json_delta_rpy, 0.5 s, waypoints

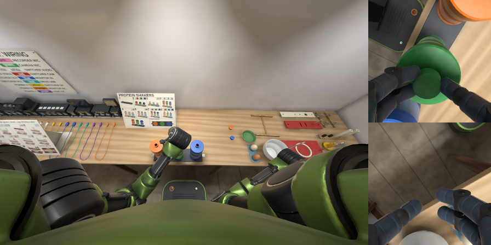R 193 -520 165, 0 0 -100, 48 88 1, 16, tips 0 -17 145, 12 16 147, -12 16 147. L 357 46 224, -4 1 -100, 93 38 -3, 21, tips 0 18 143, 12 -19 146, -12 -20 146. Base. Camera 99 -1 924, 51 0 -86, 0 -100 0

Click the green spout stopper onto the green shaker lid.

{"right": {"position": {"x": -0.6, "y": 0.1, "z": 0.1}, "thumb": {"thumb_x": 0.0, "thumb_y": -0.5, "thumb_z": 0.7}, "index": {"index_x": 0.0, "index_y": 0.3, "index_z": 0.0}, "middle": {"middle_x": 0.0, "middle_y": 0.5, "middle_z": 0.0}}, "left": {"position": {"x": -1.4, "y": 0.0, "z": -17.3}, "grip": 0.04, "thumb": {"thumb_x": 0.0, "thumb_y": -29.1, "thumb_z": -15.0}, "index": {"index_x": 0.0, "index_y": 25.1, "index_z": -11.2}, "middle": {"middle_x": 0.0, "middle_y": 26.7, "middle_z": -11.5}}, "base": {"forward": 0.0, "left": 0.2, "turn_left": 0.0}}
